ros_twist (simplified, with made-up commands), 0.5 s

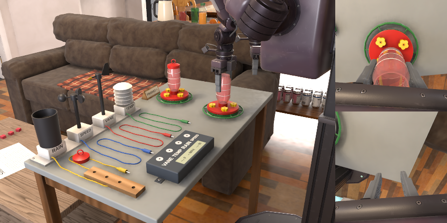R 365 -315 122, 0 0 -100, 54 -84 0, 38. L 366 -65 117, 0 0 -100, -2 -100 0, 57. Base. Camera -325 987 577, 63 -66 -41, -73 -68 -4

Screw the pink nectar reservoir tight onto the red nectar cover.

right_twist: {linear: {x: 0.001, y: -0.001, z: -0.001}, angular: {x: 0.00, y: 0.00, z: 0.00}}
right_gripper: {position: 0.038}
left_twist: {linear: {x: 0.001, y: 0.000, z: 0.016}, angular: {x: 0.00, y: 0.00, z: -0.01}}
left_gripper: {position: 0.068}
cmd_vel: {linear: {x: 0.000, y: 0.000}, angular: {z: 0.000}}
